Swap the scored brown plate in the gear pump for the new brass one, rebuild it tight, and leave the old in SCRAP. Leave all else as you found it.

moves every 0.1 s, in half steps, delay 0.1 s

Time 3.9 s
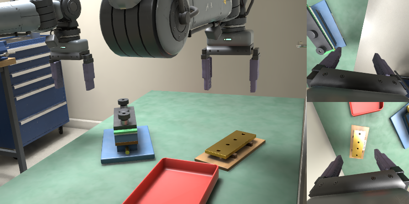C517 R539554443500600500409500541094e495507364 L440558484500600500409500541094e386507412

hold
R500496500 L500494500
R500484500e500484500 L500484500e500484500
R500476500e500474500 L500478500e500474500
R500482500e500478500 L500482502e500478500
L500494500
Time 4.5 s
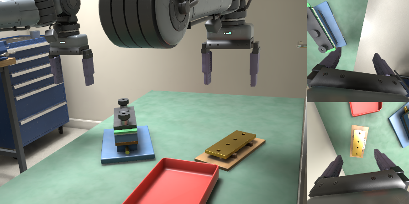C517 R539551443500600500409500541094e495503364 L440554484500600500409500541094e386503412

R500500500
hold
hold
hold
R478522493500502500460 L485518489500506500478
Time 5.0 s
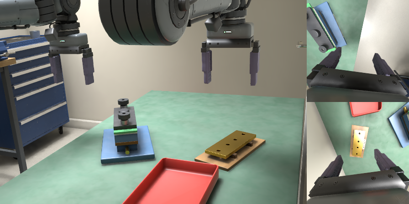C517 R539551443500600500409500541094e495503364 L440554484500600500409500541094e386503412

R455544487500504500460 L467536480500514500500
R429554480500508500460 L448542469500538500500
R417546477500510500500 L444532467500562500500
R407526474500510500500 L448518469500580500500
R401508474500512500460 L452506471500590500500
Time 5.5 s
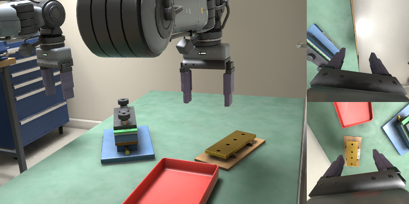C517 R517562437500600500412500548064e488506353 L426562476500600500443500582072e378506401

R399500474500514500471 L456500473500592500500
R400500472500514502500 L456500473500592500500
R400502472500512502500 L456500473500592500500
R400500472500512500500 L458500473500588502500
R400500472500514500500 L465500478500572502500
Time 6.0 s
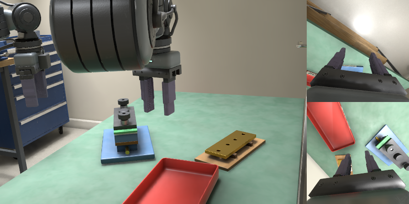C517 R489562429501600500419500559042e486506340 L414562469500600500524500597072e376506391

R399500474500514502500 L477500485500552500500
R399500474500514502500 L488500493500528500500
R399500474500514500500
R401500474500512500500
R405500474500512502500 L500500500
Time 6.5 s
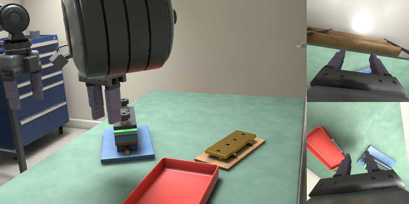C517 R464562422501600500427500568042e490506336 L412562467500600500541500591072e376506389

R419500477500510502500
R439500482500508500500
R466500492
hold
hold
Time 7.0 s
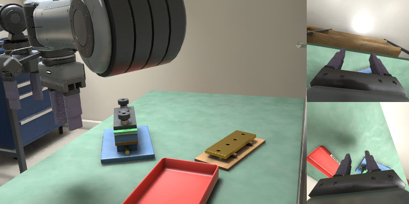C517 R451562419500600500431500573042e491506339 L412562467500600500541500591072e376506388

hold
hold
B502503495
B505509487
B509516477
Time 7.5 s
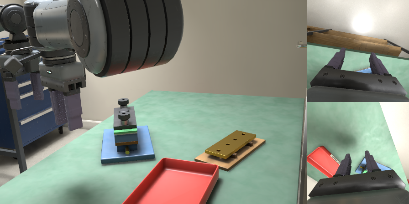C517 R451562419500600500433500574042e489506339 L413563468500600500543500590072e375506391

B512522468
B516528460
B520533452
B523537445
B525541438
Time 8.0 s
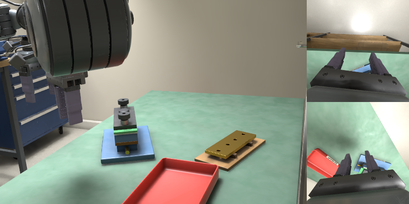C517 R450562430500600500445500584042e475506344 L420562485500600500557500582072e371506414

B528545433
B530548428
B531550425
B533552422
B534553421
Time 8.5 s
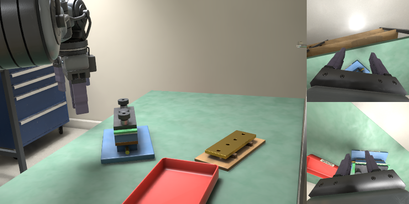C517 R453562449500600500474500597042e453506358 L442563510500600500579500561072e372506454

B534553420
B533552421
B532550423
B531549426
B529547430
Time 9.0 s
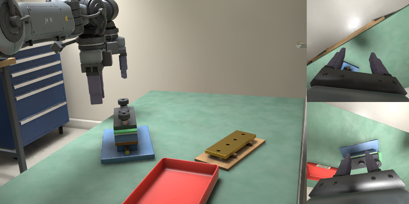C517 R461562465500600500501500600042e434506379 L467562526500600501593500537072e386506495

B526543436
B524539442
B521535448
B518530455
B514524464
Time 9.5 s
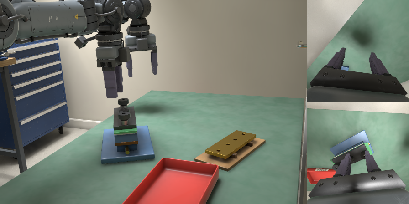C517 R471562476500600500524500597042e426506397 L491562535500600501599500515072e404506521

B511519473
B507513481
B503506491
hold
hold
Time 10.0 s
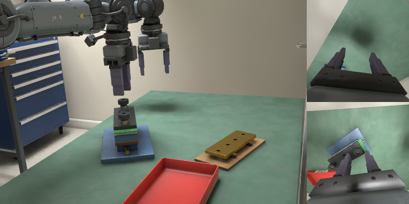C517 R473562477500600500528500596042e424506403 L496562535500600500599500511072e410506527

hold
hold
hold
R500504500
R502520504
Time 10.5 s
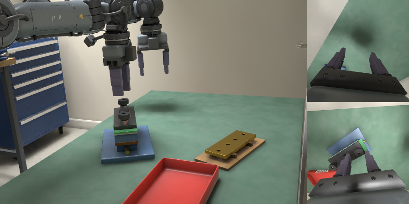C517 R473563478500600500528500596042e424506403 L496562535500600500599500511072e409506527

R502536506
R500538504
R500530500
R500516500
hold
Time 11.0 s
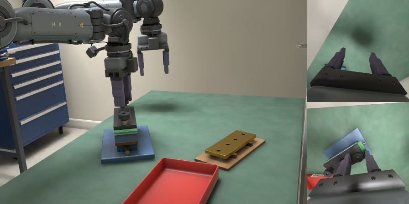C517 R474570478500600500528500596042e422506405 L496562535500600500599500511072e410506527

hold
hold
R500500498500500500460
R500500500500500500460
R500500500500500500460
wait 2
R500500500500500500465
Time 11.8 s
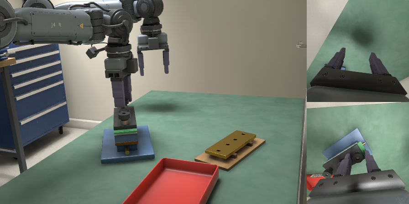C517 R474570478500600500528500596029e422506405 L496562535500600500599500511072e410506527

hold
hold
R500500500500496500500
R500500500500478500500
R500500500500454500500
R500500500500424500500
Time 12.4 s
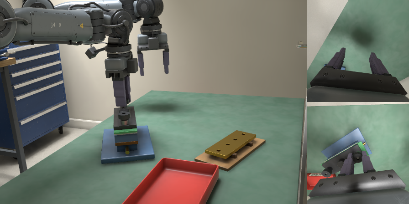C517 R474570478500600500517500599027e422506405 L496562535500600500599500511072e410506527

R500500500500402500500
R500500500500394500500
R500500500500392500500
R500500500500392500500
R500500500500392500500
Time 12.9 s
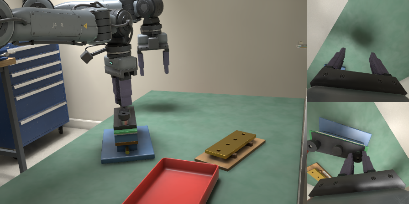C517 R474570478500600500429500571027e421506405 L496562535500600500599500511072e410506527

R500500500500392500500
R500500500500394500500
R500500500500392500500
R500500500500392500500
R500500500500392500500
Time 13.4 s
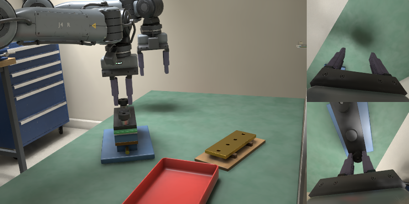C517 R473570478500600500406500465027e423506408 L496562535500600500599500511072e410506527

R500500500500392500500
R500500500500392500500
R500500500500392500500
R500500500500392500500
R500500500500392500500e515500511
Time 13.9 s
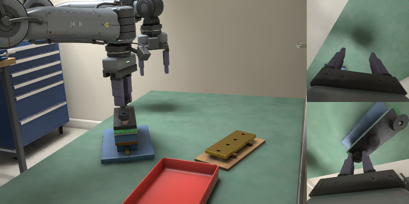C517 R473570478500600500482500402027e428506412 L496562535500600500599500511072e410506527

R500500500500392500500e504500502
R500500500500392500500e498500500
R500500500500392500500e498500500
R500500500500392500500e502500502
R500500500500392500500e502500500
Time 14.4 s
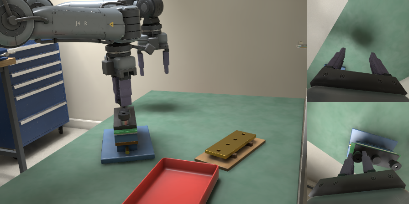C517 R473570478500600500568500427027e429506413 L496562535500600500599500511072e410506527

R500500500500398500500e502500500
R500500500500436500500
hold
hold
R500500500500500500511
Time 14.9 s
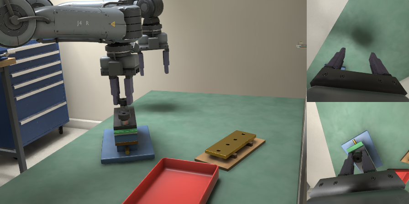C517 R473570478500600500597500477027e429506413 L496562535500600500599500511072e410506527

hold
hold
hold
hold
hold
R500500500500508500500
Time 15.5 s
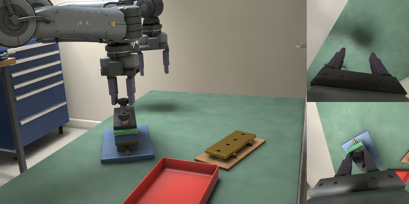C517 R473570478500600500597500477038e429506413 L496562535500600500599500511072e410506527

R500500500500546500500
R500500500500588500500
R500500500500606500500
R500500500500608500500
R500500500500608500500
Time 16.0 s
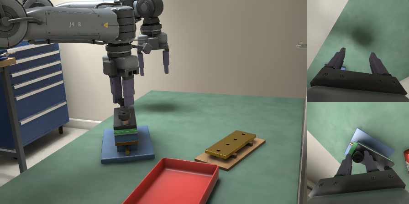C517 R473570478499600500555500416038e425506410 L496562535500600500599500511072e410506527

R500500500500608498500
R500498500500608498500
R500500498500608500500
R500500500500606500500
R500500500500606500500
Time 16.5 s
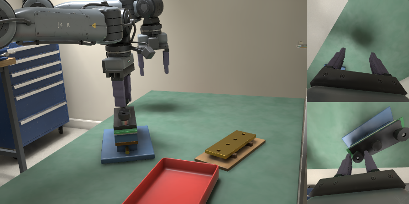C517 R474570478499600500455500410038e421506407 L496562535500600500599500511072e410506527

R500500500500608500500
R500500500500608500500
R500500500500608500500
R500500500500608500500
R500500500498608500500
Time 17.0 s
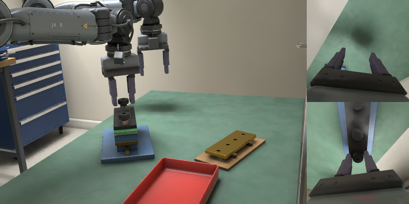C517 R473570478500600501400500504038e421506405 L496562535500600500599500511072e410506527

R500500500498608500500
R502500500500608500500
R500500500500608500500
R500500500500606500500
R500500500500606500500e515500517
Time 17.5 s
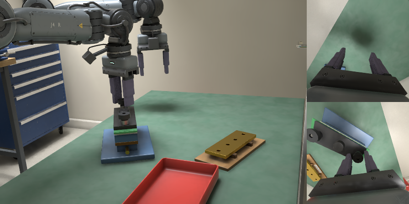C517 R473570478500600500443500582038e422506406 L496562535500600500599500511072e410506527

R500500500500608500500
R500500502498608500500
R502500500498608500500
R502500500500608500500
R498500500500608500500
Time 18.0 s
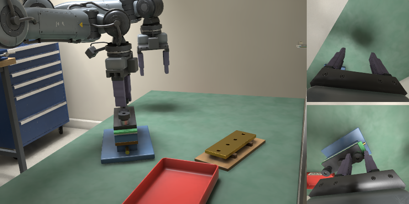C517 R474570478500600500543500590038e425507412 L496562535500600500599500511072e410506527

R498498500500608500500e507498510
R500500498500608500500e504498500
R500502498500608500500e502500498
R500500500500608500500e502500498
R500500500500608500500e502498500
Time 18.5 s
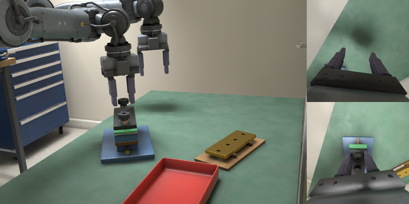C517 R473569478500600500600500499038e426507414 L496562535500600500599500511072e410506527

R500500500500608500500e500498502
R500500500500610500500e500500500
R500500500500610500500e498500498
R500500500500600500500
R500500500500562500500
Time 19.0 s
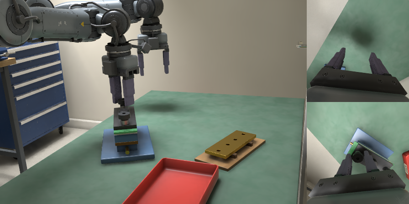C517 R473570478500600500560500420038e427506415 L496562535500600500599500511072e410506527

R500500502500522500500
hold
hold
R500500500500498500462
hold
